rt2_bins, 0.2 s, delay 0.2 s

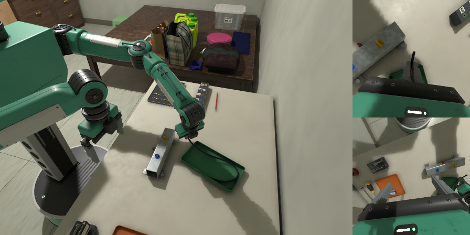R 607 -133 1090, 0 0 -100, 0 100 0, 110. L 752 167 884, -17 29 -94, 64 76 11, 6. Camera 964 -413 1592, -30 65 -70, 91 42 0

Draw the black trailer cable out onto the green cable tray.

0 128 128 128 128 128 128 0 128 128 128 128 128 128 255
